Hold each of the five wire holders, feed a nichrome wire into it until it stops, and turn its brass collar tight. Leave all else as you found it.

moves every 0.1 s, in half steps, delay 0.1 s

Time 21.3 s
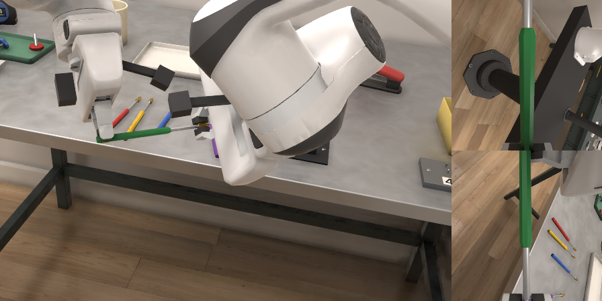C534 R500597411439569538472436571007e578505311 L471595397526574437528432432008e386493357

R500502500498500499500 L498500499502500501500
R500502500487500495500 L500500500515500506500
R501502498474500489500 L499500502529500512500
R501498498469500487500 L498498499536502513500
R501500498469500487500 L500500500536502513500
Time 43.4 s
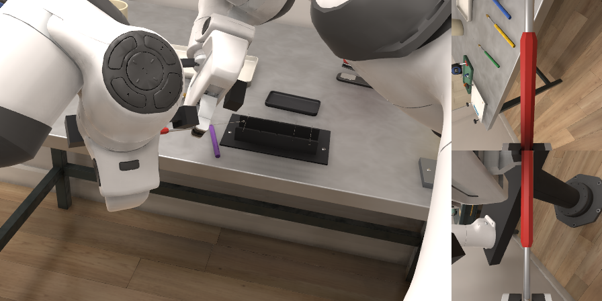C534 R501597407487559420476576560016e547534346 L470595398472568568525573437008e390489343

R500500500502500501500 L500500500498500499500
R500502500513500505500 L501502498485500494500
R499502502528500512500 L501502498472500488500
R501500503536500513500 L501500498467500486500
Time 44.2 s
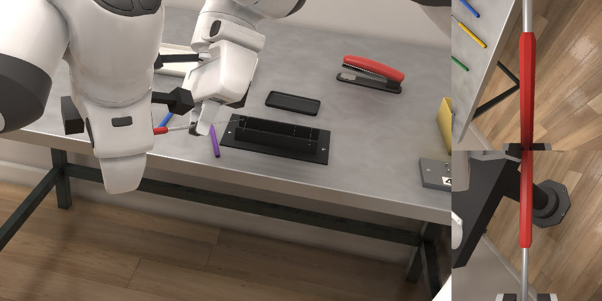C534 R500597408479577440468552579016e555518335 L470595397483588544533547418008e386486338

R498500504537500516500 L500500500467498486500
R500500504536500513500 L501500498467498486500
R500500504535502515500 L500500500467500486500
R499500502535502515500 L498500499465500485500
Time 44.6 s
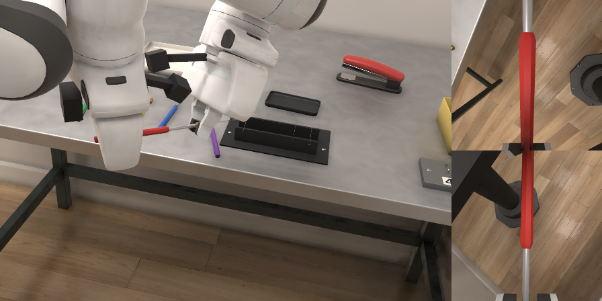C534 R500598408470588463463525589016e560507325 L470596397493598519537520409008e385486338

R501500503535502515500 L501500498467500486500
R498500504535500515500 L500500500466500488500
R500500504535500515500 L500500500466498488500e489508537
R498500504533502514500 L500500500467498486500
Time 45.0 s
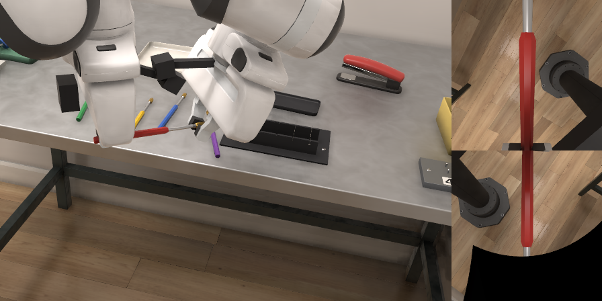C534 R500598409461591484462500593016e562501316 L470596397502600496537495407008e384487341

R499500502533502514500 L500500500465500485500
R499498502533500514500 L501500498464500487500
R500500504533500514500 L500500500466500488500
R498500504533500514500 L500500500467500486500
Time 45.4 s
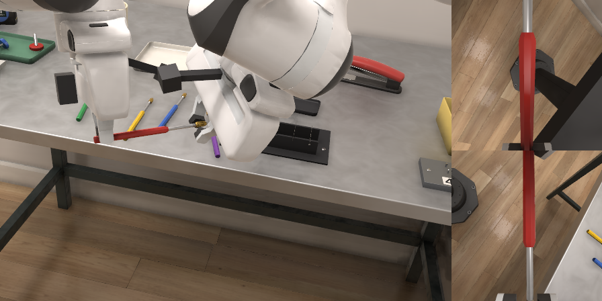C534 R500598410451587508464472589016e567499311 L470595397513594470535467412008e380489351

R499500502533500514500 L500500500465500485500
R498500504533500514500 L500500500464500487500
R498500504531500513500 L500500500468500489500
R497500501519500510500 L501500498481500494500
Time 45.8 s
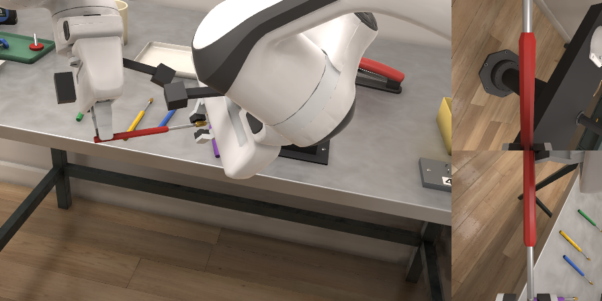C534 R500597410443577529468446578016e577504310 L470595397522581446530442424008e376494363

L500500500
L500500500500500500500
R498500499498500499484
hold
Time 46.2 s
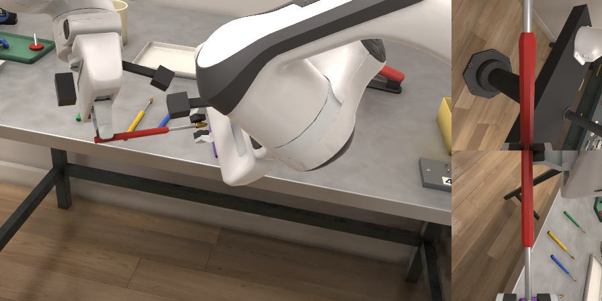C534 R499597411439569538471435571016e582508311 L471595397526573437527432432008e375496367

R500500500
hold
hold
hold
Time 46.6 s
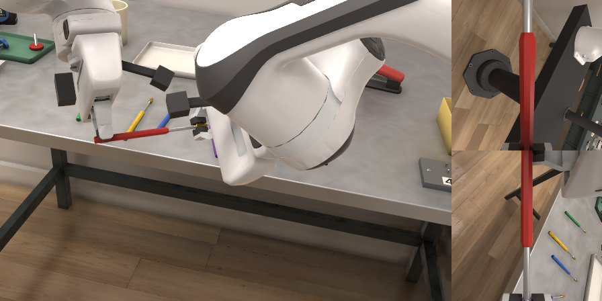C534 R499597411439570538471436571007e582508311 L471595397526573437527432432008e375496367

R500500500498500499500 L500500500502500501500
R500502500487500495500 L499500502515500506500
R501502498474500489500 L499500502528500512500
R502502496471500488500 L500500500536500513500
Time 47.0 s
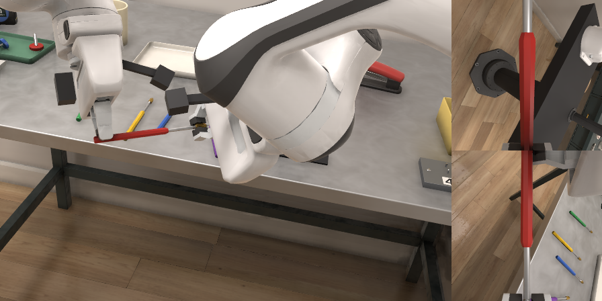C534 R499597411441574533470442576007e580506311 L470596397523579443530438427008e375495365

R502502496471500486500 L500500500538500514500
R502500496469500485500 L500500500535500515500
R501500498469500485500 L499498502535500515500
R501500498471500488500 L499500502535500515500
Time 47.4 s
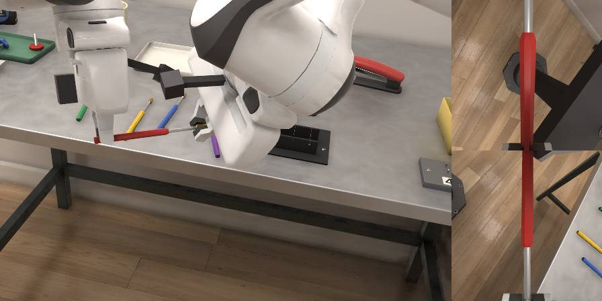C534 R500598410449585513465466587007e569500310 L470596397514593467535464414008e380489352

R502500496471500488500 L500500500535502515500
R501500498471500486500 L500500500535502515500
R501500498471500486500 L499500502535500515500
R502500496471500488500 L500500500535500515500
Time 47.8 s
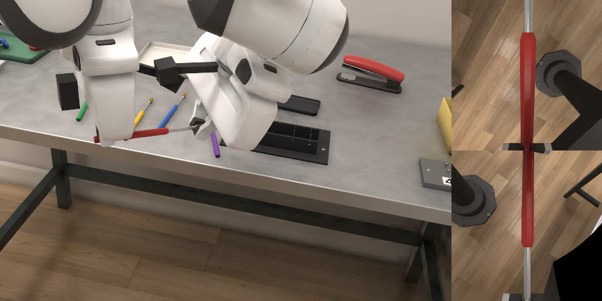C534 R500598409458590492462491592007e563499314 L470596397503600494538494408008e383487342

R501500498471500488500 L499500502533500514500
R501500498471500488500 L499500502533500514500
R502500496471500488500 L499500502533502514500
R502500496469500487500 L500500500533502514500
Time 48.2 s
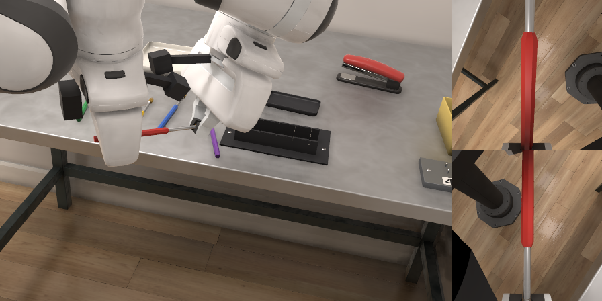C534 R500598409467589470463516591007e560504321 L470595398491597521537523410008e385486338

R499500497469500487500 L497502501534500512500
R501500498470500489500 L499502502534500512500
R502500496470500489500 L500500500535500515500
R501500498469500487500 L500500500535500515500
